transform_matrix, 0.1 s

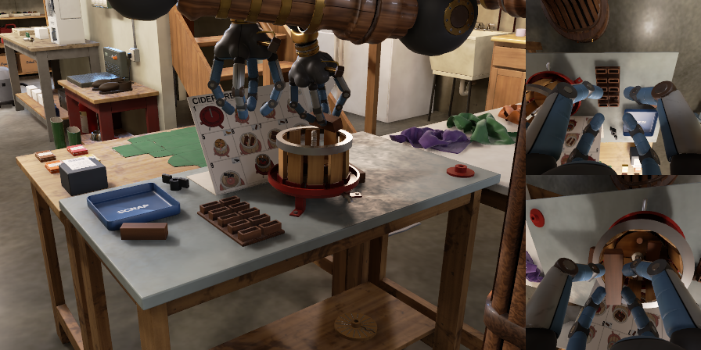R 588 -25 240, -3 -31 -95, 76 61 -22, 46, tips 0 -33 178, 33 0 178, 1 33 178, -32 -1 178. L 497 305 328, -1 0 -100, -64 77 0, 56, tips 0 38 178, 38 0 179, 0 -38 178, -38 1 178. Camera -432 1005 605, 73 -58 -35, -63 -78 -1
right matrix: -0.650 0.759 -0.025 0.588 0.728 0.613 -0.307 -0.025 -0.218 -0.218 -0.951 0.240; gripper: 0.046; thumb: 0.000 -0.033 0.178; index: 0.033 0.000 0.178; middle: 0.001 0.033 0.178; ring: -0.032 -0.001 0.178
left matrix: -0.767 -0.642 -0.008 0.497 -0.642 0.767 -0.001 0.305 0.007 0.004 -1.000 0.328; gripper: 0.056; thumb: 0.000 0.038 0.178; index: 0.038 0.000 0.179; middle: 0.000 -0.038 0.178; ring: -0.038 0.001 0.178

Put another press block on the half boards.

right matrix: -0.651 0.758 -0.025 0.588 0.727 0.614 -0.306 -0.022 -0.217 -0.217 -0.952 0.233; gripper: 0.031; thumb: 0.000 -0.029 0.176; index: 0.026 -0.004 0.175; middle: -0.004 0.027 0.175; ring: -0.027 0.004 0.176
left matrix: -0.767 -0.642 -0.008 0.497 -0.642 0.767 -0.003 0.306 0.008 0.003 -1.000 0.328; thumb: 0.000 0.037 0.178; middle: 0.000 -0.037 0.178
